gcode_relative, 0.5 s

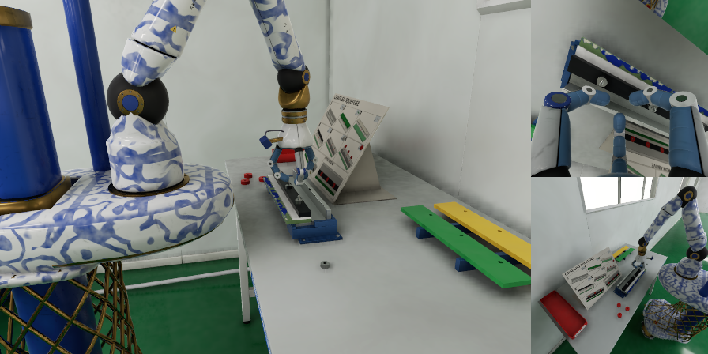R 390 100 107, 0 -1 -100, 2 100 -1, 30, tips 0 -23 133, 20 11 133, -20 11 132. Base. Camera 176 -765 406, 15 94 -30, 98 -17 -4

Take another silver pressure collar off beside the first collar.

G91 G1 X-0.2 Y65.6 Z-15.1 A0.3 B0.2 C0.5 S30.6
